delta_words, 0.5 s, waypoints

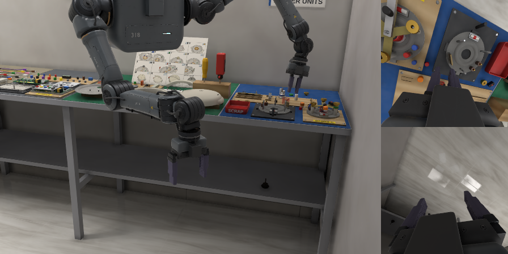R 4 534 1058, 0 100 0, -86 0 -50, 94. L 486 437 1762, -16 97 -16, -98 -15 11, 23. Base. Camera 531, 1 34 94, 100 -2 0

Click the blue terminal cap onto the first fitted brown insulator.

R up 1 away 1 L right 82 down 12 near 6 tipaway 11 ccw 32 tipright 5 B501500500
